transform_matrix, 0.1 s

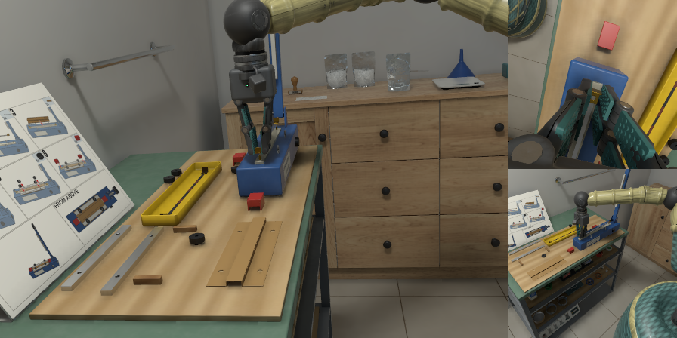R 762 -39 111, 0 0 -100, 97 26 0, 13. Base. Camera 331 888 353, 42 -87 -28, -91 -41 -10
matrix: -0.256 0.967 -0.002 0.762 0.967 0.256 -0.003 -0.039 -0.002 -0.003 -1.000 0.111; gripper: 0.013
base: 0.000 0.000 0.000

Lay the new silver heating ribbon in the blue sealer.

matrix: -0.248 0.969 -0.002 0.762 0.969 0.248 -0.003 -0.039 -0.002 -0.003 -1.000 0.101; gripper: 0.009
